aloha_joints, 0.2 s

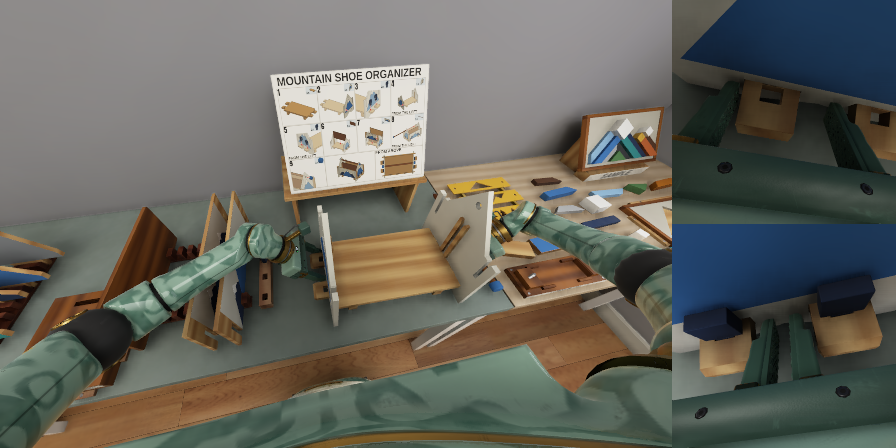R joints 38 58 -57 51 -80 94 -149, 402 -421 44, 2 76 -66, 100 -2 0, 12. L joints 48 21 -70 80 -120 61 -65, 443 -26 47, -1 -65 -76, -100 2 0, 76. Torso joints 378. Base. Camera 127 -14 628, 61 -12 -78, -19 -98 0
[0.832, 0.361, -1.222, 1.398, -2.089, 1.058, -1.138, 0.69, 0.664, 1.018, -0.987, 0.891, -1.390, 1.639, -2.599, 0.11, 0.378, 0.000, 0.000, 0.000]

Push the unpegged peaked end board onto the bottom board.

[0.821, 0.361, -1.212, 1.404, -2.083, 1.041, -1.130, 0.69, 0.674, 1.009, -0.993, 0.865, -1.390, 1.668, -2.627, 0.10, 0.378, 0.000, 0.000, 0.000]
